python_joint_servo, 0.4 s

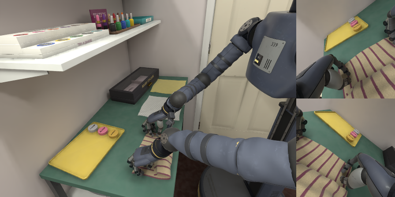R joints 38 5 -60 84 1 -83 71, 555 34 476, 2 7 -100, 98 -19 1, 24, tips 15 35 124, 21 57 125, 4 92 125, -13 53 122, -28 56 110. L joints 70 48 -101 91 42 -36 61, 588 217 475, -1 -7 -100, -98 18 -1, 22, tips 15 -35 125, 21 -53 126, 4 -91 125, -13 -53 122, -28 -54 110. Torso joints 728. Base. Camera 524 623 1021, 8 -86 -50, -100 -6 -6
right.servo_j([0.659, 0.081, -1.048, 1.462, 0.018, -1.446, 1.237])
right.gripper.move(0.024)
right.move_thumb(0.015, 0.035, 0.124)
right.move_index(0.021, 0.057, 0.125)
right.move_middle(0.004, 0.092, 0.125)
right.move_ring(-0.013, 0.053, 0.122)
right.move_little(-0.028, 0.056, 0.110)
left.servo_j([1.217, 0.843, -1.759, 1.593, 0.729, -0.634, 1.056])
left.gripper.move(0.022)
left.move_thumb(0.015, -0.035, 0.125)
left.move_index(0.021, -0.053, 0.126)
left.move_middle(0.004, -0.091, 0.125)
left.move_ring(-0.013, -0.053, 0.122)
left.move_little(-0.028, -0.054, 0.110)
torso.move(0.728)
base.move(0.000, 0.000, 0.000)

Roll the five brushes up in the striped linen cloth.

right.servo_j([0.658, 0.077, -1.047, 1.449, 0.024, -1.441, 1.236])
right.gripper.move(0.015)
right.move_thumb(0.015, 0.041, 0.125)
right.move_index(0.021, 0.049, 0.125)
right.move_middle(0.004, 0.091, 0.125)
right.move_ring(-0.013, 0.048, 0.122)
right.move_little(-0.028, 0.050, 0.109)
left.servo_j([1.213, 0.837, -1.765, 1.580, 0.740, -0.628, 1.048])
left.gripper.move(0.003)
left.move_thumb(0.015, -0.043, 0.124)
left.move_index(0.021, -0.047, 0.124)
left.move_middle(0.004, -0.090, 0.125)
left.move_ring(-0.013, -0.047, 0.122)
left.move_little(-0.028, -0.049, 0.110)
